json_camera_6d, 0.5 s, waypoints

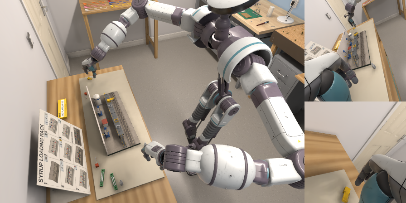R -477 -212 1588, -2 67 75, -84 -41 35, 35, tips 21 20 153, 22 96 155, 9 54 93. L 18 274 939, 1 68 73, 68 53 -50, 51, tips 22 -22 153, 30 -93 155, 6 -94 155. Base. Camera 1958, -1 -68 -74
{"right": {"position": [-0.477, -0.212, 1.588], "rotation": [-0.536, 0.625, -0.568, -0.844, -0.409, 0.347], "gripper": 0.035, "thumb": [0.021, 0.020, 0.153], "index": [0.022, 0.096, 0.155], "middle": [0.009, 0.054, 0.093]}, "left": {"position": [0.018, 0.274, 0.939], "rotation": [0.730, -0.506, 0.460, 0.684, 0.533, -0.499], "gripper": 0.051, "thumb": [0.022, -0.022, 0.153], "index": [0.030, -0.093, 0.155], "middle": [0.006, -0.094, 0.155]}, "base": [0.000, 0.000, 0.000]}

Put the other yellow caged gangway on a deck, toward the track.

{"right": {"position": [-0.489, -0.188, 1.602], "rotation": [-0.536, 0.626, -0.567, -0.844, -0.412, 0.343], "gripper": 0.035, "thumb": [0.022, 0.020, 0.153], "index": [0.022, 0.096, 0.155], "middle": [0.009, 0.054, 0.093]}, "left": {"position": [0.018, 0.274, 0.939], "rotation": [0.723, -0.515, 0.461, 0.691, 0.530, -0.492], "gripper": 0.052, "thumb": [0.022, -0.022, 0.153], "index": [0.030, -0.093, 0.155], "middle": [0.006, -0.094, 0.155]}, "base": [0.000, 0.000, 0.000]}
